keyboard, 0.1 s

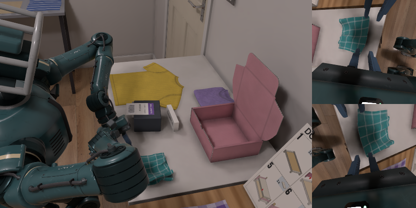R -50 782 616, 40 90 19, 87 -43 24, 26. L -79 782 728, 49 80 -34, -87 43 -25, 26. Base. Camera 830, 2 61 79, 100 -3 0

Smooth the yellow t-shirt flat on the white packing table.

R> a1 r6 s1 k1 q1 j1 z4 L> a2 r7 w2 q2 j1 z3
